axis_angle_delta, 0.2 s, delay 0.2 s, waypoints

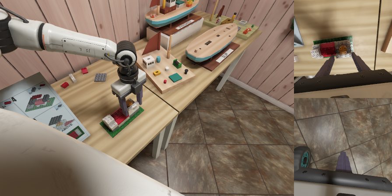R 73 -423 333, 19 -27 -94, -5 -96 26, 0. L 420 233 805, -5 -2 -100, 95 -31 -4, 73. Base. Head 25 52. Camera 138 32 1305, 56 26 -79, 42 -91 0

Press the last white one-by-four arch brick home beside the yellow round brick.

right position: -0.1 0.0 0.0
left position: 0.5 3.4 3.9; rotation: 0.11 -0.37 -0.92 0.4; gripper: 3.3
head: -0.5 -0.1
